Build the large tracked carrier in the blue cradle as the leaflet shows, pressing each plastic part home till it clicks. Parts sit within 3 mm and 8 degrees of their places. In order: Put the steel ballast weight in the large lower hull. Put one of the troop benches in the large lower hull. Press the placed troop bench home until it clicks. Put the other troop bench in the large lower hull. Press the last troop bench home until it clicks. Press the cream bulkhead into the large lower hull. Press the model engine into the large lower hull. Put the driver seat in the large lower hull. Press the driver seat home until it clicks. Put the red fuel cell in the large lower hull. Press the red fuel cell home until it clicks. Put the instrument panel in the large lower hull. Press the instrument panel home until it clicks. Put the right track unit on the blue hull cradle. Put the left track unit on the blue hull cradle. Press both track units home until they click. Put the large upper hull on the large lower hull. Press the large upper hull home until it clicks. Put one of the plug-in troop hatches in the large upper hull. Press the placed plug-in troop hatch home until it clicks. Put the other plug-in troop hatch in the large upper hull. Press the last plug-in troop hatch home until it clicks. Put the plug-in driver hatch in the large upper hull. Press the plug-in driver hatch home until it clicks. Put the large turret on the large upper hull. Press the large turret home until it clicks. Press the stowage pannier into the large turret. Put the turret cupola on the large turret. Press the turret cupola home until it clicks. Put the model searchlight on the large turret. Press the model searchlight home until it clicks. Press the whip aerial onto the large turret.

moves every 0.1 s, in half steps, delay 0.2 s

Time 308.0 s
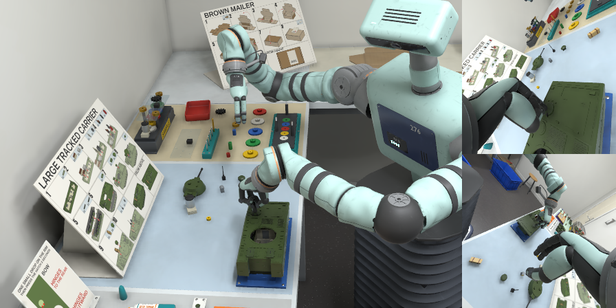C532 R488681593500600500497500400026t512520604i518559605m504559606e514690657 L493711528499600500575501434000t518463568i515462604m505463562e561668459

L506528499
Li499496502
hold
hold
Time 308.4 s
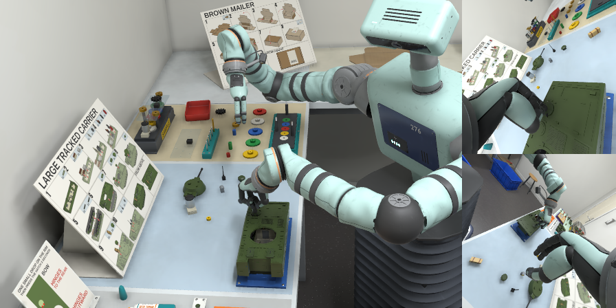C532 R488681593500600500497500400026t512520604i518559605m504559606e514690657 L493711528499600501575501434000t518463568i515462604m505463562e561669459

Li499496501
Li499495502
hold
L508520498i499494502
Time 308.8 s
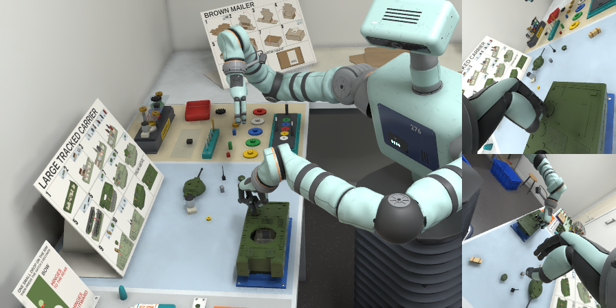C532 R488681593500600500497500400026t512520604i518559605m504559606e514690657 L493711528499600501575501434000t518463568i515462604m505463562e561669459

L506506499
L505496497
L504488500i499495502
L504480500i499495502
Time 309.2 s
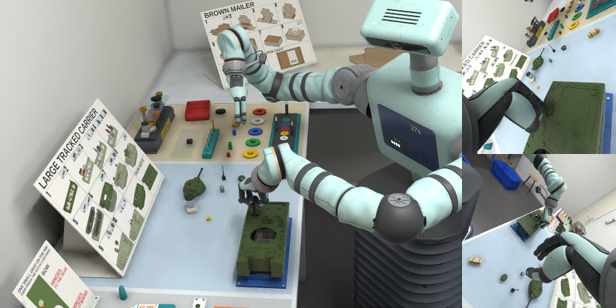C532 R488681593500600500497500400026t512520604i518559605m504559606e514690657 L493711528500600500575500434000t518463568i515460604m505463562e561668459

L504476500i500501500
L504480500i501504499
hold
hold
